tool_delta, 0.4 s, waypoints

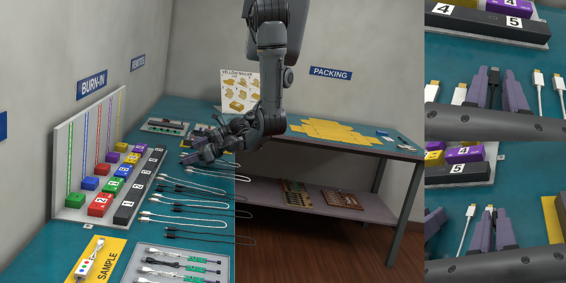R 5 567 1725, -86 50 -11, -13 0 99, 10. L -26 595 1593, -87 49 9, 10 0 100, 25. Base. Camera 605, 4 30 95, 99 -14 0

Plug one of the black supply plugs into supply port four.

R500500500500500500490 L497500502500499500475 B500500500
